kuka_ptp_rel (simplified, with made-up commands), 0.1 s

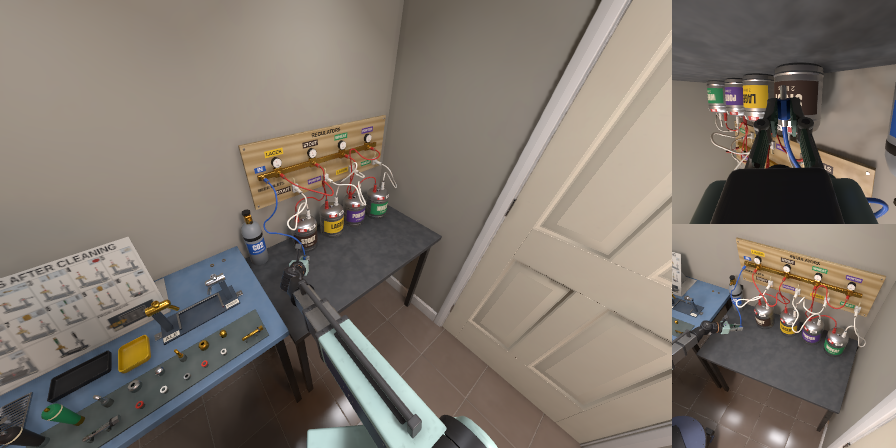R joints -30 76 76 76 -62 -38 -106, 763 264 94, 87 -13 -47, 13 99 -5, 14. Torso joints 603. Head -4 38. Camera 41 165 865, 78 -5 -62, -6 -100 0

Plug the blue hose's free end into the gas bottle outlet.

PTP_REL {A1 -0.55, A2 1.50, A3 3.6, A4 3.5, A5 1.36, A6 -2.42, A7 5.37}
GRIP(0.0)
